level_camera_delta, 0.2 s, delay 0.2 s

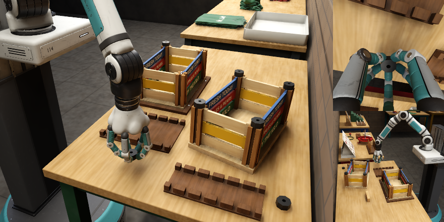R -95 505 627, 0 100 0, 49 0 -87, 27, tips 0 -21 146, 20 -7 145, 13 18 146, -12 17 145, -20 -7 146. Base. Camera 558, 0 51 86, 100 0 0

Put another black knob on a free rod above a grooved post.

R518410540500468501485t500510495i487504493m492488493r508490494l513505493
